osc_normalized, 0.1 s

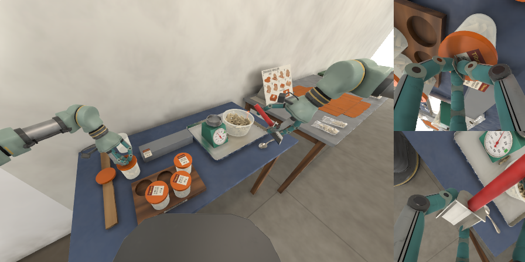R 504 -290 1046, 18 43 -89, 86 -50 -7, 89, tips 0 -11 147, 68 41 144, -54 42 145. L 475 316 888, -10 -36 -93, 29 88 -38, 2, tips 0 5 143, 10 -8 145, -6 -8 145. Base. Head 0 40. Camera 110 0 1368, 76 0 -65, 0 -100 0

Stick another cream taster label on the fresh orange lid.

[0.000, 0.000, 0.000, 0.000, 0.000, 0.000, -0.04, 0.000, 0.000, 0.000, 0.000, 0.000, 0.000, 0.000, 0.000, 0.000, 0.000, 0.000, 0.000, 0.000, 0.000, 0.000, 0.62, 0.000, 0.025, 0.009, 0.041, -0.016, 0.005, -0.020, 0.012, -0.009, 0.000, 0.000, 0.000, 0.000, 0.000]
